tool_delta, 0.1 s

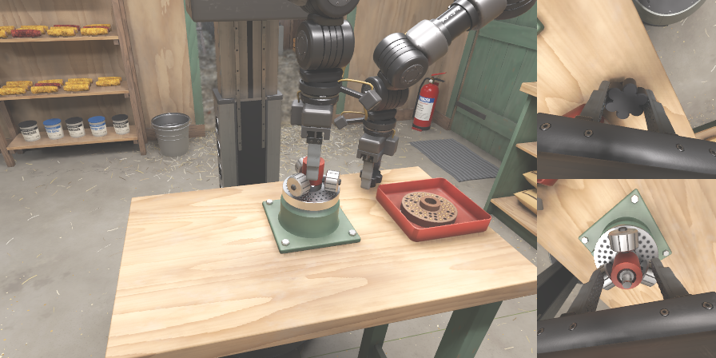R 87 322 588, 0 100 0, -17 0 -99, 68. L 247 445 740, 1 100 0, 53 0 85, 47. Base. Camera 462, 1 52 85, 100 -1 0

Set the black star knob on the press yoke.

R500500485500500500500 L500500485501501488490 B500500500
